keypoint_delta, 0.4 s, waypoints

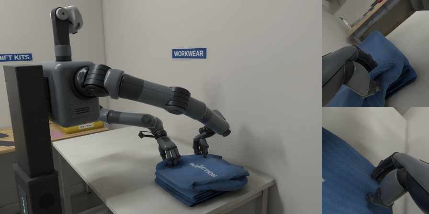R 196 523 1291, 6 100 -8, -51 10 85, 33, tips 17 21 123, 26 71 125, 6 71 125, -15 71 121. L 23 530 1191, 13 97 -18, -53 22 82, 17, tips 17 -34 121, 25 -66 124, 6 -70 124, -15 -69 121. Base. Camera 1405, -1 20 98, 100 3 0

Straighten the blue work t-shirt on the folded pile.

R502504498495501507508500487t500505500i499491499m500492500r500493500 L501504500507496487489504515t503481492i499514496m500510498r500505499
